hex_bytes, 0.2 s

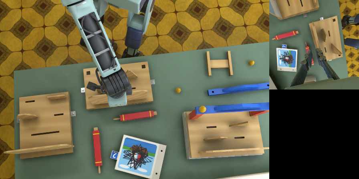R -65 1007 223, -4 100 4, -13 -4 99, 19. Camera 1194, 0 97 25, 100 0 0

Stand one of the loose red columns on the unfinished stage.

80173C78A89E7727FD96F
